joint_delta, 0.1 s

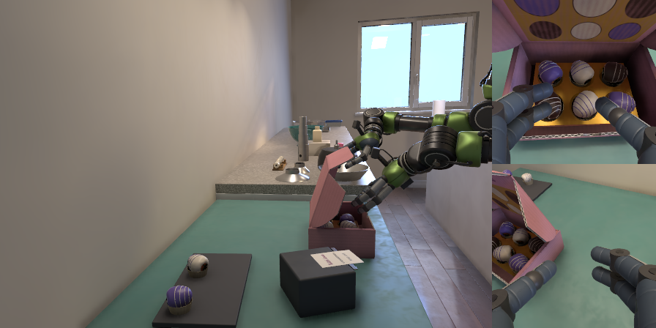R joints 25 3 91 66 -106 20, 557 -225 169, 68 49 -54, 58 -81 0, 36, tips 0 -27 145, 12 26 147, -12 26 146. L joints -21 -11 102 40 -44 70, 526 27 114, 74 -5 -67, -8 -100 -2, 44, tips 0 31 145, 12 -30 146, -12 -30 146. Torso joints 786. Base. Camera 608 979 394, 22 -96 -18, -98 -21 -4

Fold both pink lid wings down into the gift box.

R483496493500517492501t500500500i500500500m500500500 L638441567650348277501t500500500i500500500m500500500 B500500500
